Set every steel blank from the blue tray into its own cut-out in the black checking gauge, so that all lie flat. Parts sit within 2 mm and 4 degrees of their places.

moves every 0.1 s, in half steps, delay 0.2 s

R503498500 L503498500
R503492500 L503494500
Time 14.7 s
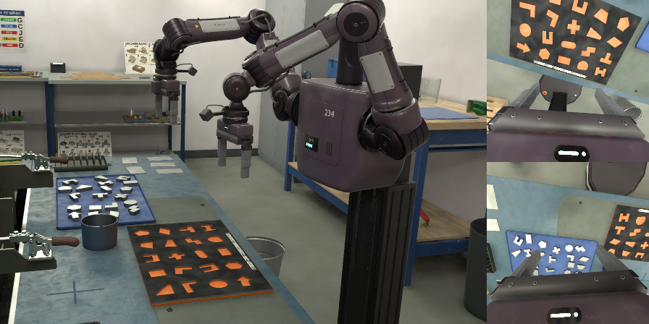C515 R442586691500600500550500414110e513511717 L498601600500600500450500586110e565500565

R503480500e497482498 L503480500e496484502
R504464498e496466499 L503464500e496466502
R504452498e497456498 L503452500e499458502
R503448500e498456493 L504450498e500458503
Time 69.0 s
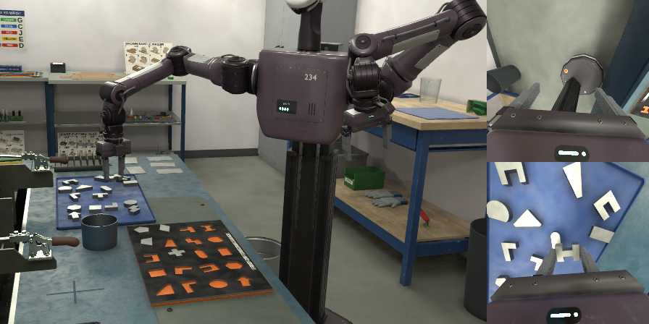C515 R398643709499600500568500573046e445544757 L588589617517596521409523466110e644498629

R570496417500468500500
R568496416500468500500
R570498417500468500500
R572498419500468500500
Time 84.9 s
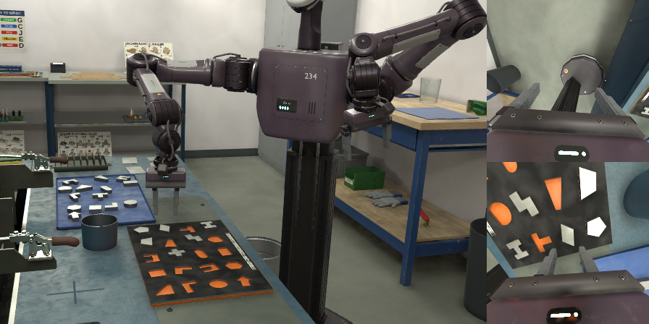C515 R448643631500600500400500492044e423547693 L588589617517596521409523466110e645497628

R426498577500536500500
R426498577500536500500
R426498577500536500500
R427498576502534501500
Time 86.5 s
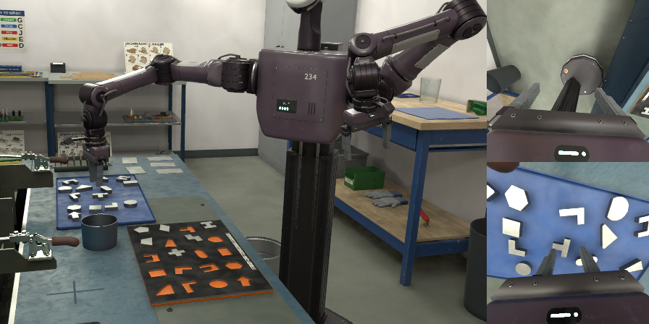C515 R380643697500600500447500585047e433550743 L587589617517596521409523466110e644497628

R411498541502528501500
R417506529502516501500
R425514517
R449520509
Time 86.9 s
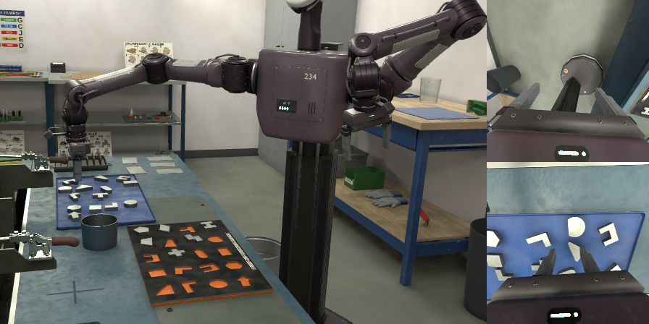C515 R363643706501600500464500593047e429550734 L587589617517596521409523466110e644497628

R478524503
R496520502
hold
hold
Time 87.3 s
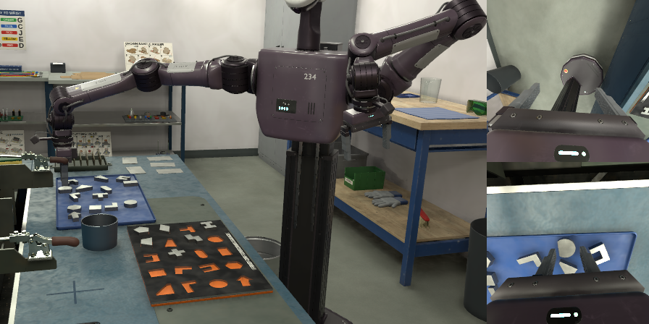C515 R354649707501600500464500593047e424554717 L587589617517596521409523466110e645497628

hold
hold
hold
hold
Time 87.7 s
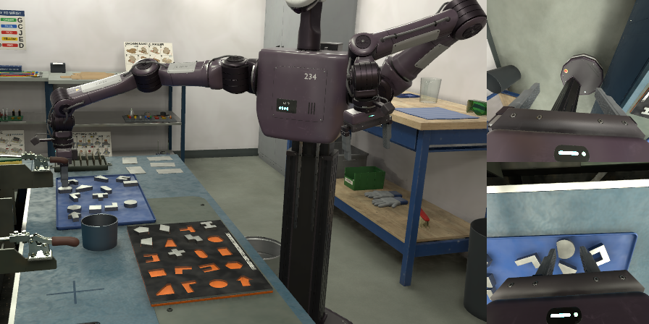C515 R354649707500600500464500593047e424554717 L587589617517596521409523466110e644497628

R506496499
hold
hold
R506508499
R507518498
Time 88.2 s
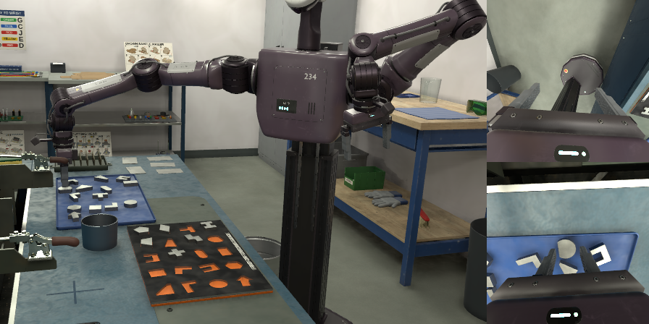C515 R354649707500600500464500593047e424554718 L587589617517596521409523466110e644497628

R506518499
R503512500500500500460
R502508501499500502460
R502502501499500502460
